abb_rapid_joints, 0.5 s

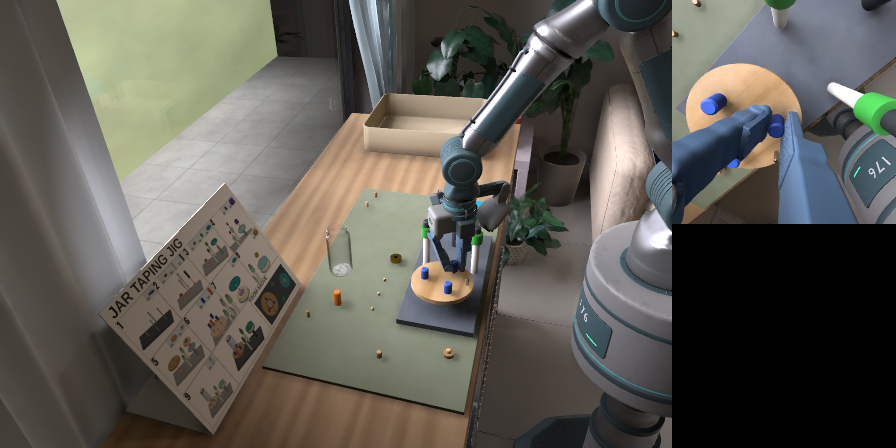R joints 10 21 126 -1 34 -108, 439 -72 99, -2 -1 -100, -99 -16 2, 15. Torso joints 228. Base. Camera 677 841 856, 1 -82 -57, -100 4 -8
MoveAbsJ [9.7,20.5,126.3,-1.0,34.2,-108.0], vmax, fine, tool0;
g_MoveTo 14.5;
Set_torso [228.2];
Set_base [0.0,0.0,0.0];

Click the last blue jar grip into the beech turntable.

MoveAbsJ [9.6,22.4,126.5,-1.1,32.3,-107.9], vmax, fine, tool0;
g_MoveTo 7.6;
